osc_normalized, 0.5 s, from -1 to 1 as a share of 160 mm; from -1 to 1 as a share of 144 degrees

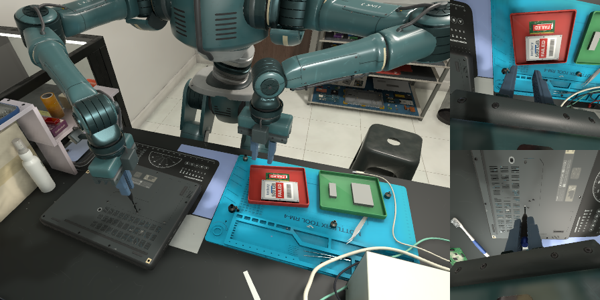R 505 -52 127, -1 0 -100, -98 -20 1, 10. L 328 224 150, -1 0 -100, 4 100 0, 28. Base. Camera 824 327 625, -69 -28 -67, -35 94 -3

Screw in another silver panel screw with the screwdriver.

[-0.002, 0.000, 0.050, 0.001, 0.001, -0.011, 1.00, 0.000, 0.000, 0.000, 0.000, 0.000, 0.000, 0.49, 0.000, 0.000, 0.000]
